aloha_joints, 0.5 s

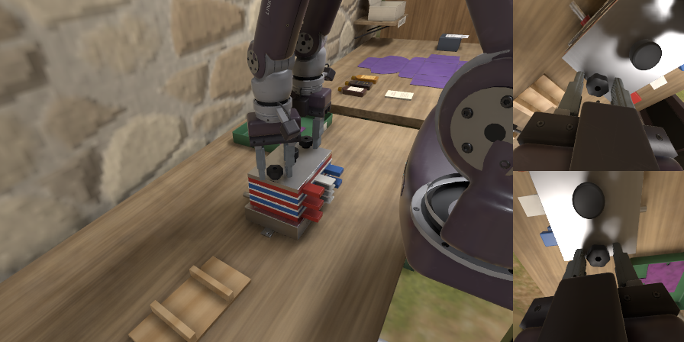R joints -11 23 31 105 -1 21 -82, 394 -123 965, -1 0 -100, 100 6 -1, 44. L joints -27 24 36 93 0 27 -25, 392 22 964, -1 0 -100, -78 -63 1, 44. Torso joints 796. Base. Camera 109 478 1324, 49 -67 -56, -83 -55 -6
[-0.465, 0.414, 0.635, 1.625, 0.005, 0.475, -0.431, 0.47, -0.199, 0.409, 0.540, 1.830, -0.010, 0.370, -1.427, 0.46, 0.796, 0.000, 0.000, 0.000]

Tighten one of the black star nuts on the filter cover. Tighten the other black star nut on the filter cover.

[-0.466, 0.411, 0.634, 1.631, 0.007, 0.470, 0.657, 0.47, -0.197, 0.407, 0.544, 1.829, -0.003, 0.367, -2.526, 0.46, 0.796, 0.000, 0.000, 0.000]
